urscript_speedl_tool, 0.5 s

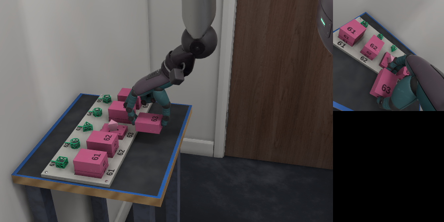R -50 520 790, 0 100 0, -97 0 23, 56, tips 15 11 124, 24 81 125, 7 82 125, -10 41 57, -21 40 52. Base. Camera 572, -1 53 85, 100 1 0

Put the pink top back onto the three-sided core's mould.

speedl(in_tool([-0.002, 0.160, -0.003, 0.00, 0.00, 0.00]), a=5)
rq_move(147)
set_thumb([0.000, 0.000, 0.000])
set_index([0.000, 0.000, 0.000])
set_middle([0.000, 0.000, 0.000])
set_ring([0.000, 0.004, -0.004])
set_little([-0.001, 0.002, -0.002])
set_base([0.000, 0.000, 0.000])
